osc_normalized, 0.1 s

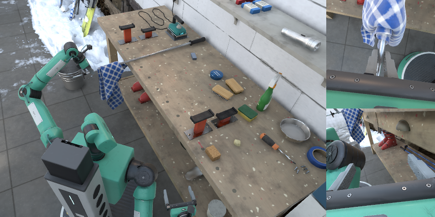R 20 -427 783, 88 46 -12, 46 -89 -1, 110. L 563 290 903, 32 -31 -90, -70 -72 0, 13. Camera -504 -455 1891, 67 16 -73, 29 -96 5

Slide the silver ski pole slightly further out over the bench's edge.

[0.000, 0.000, 0.000, 0.000, 0.000, 0.000, -1.00, -0.013, 0.013, -0.001, 0.000, 0.000, 0.000, 1.00]
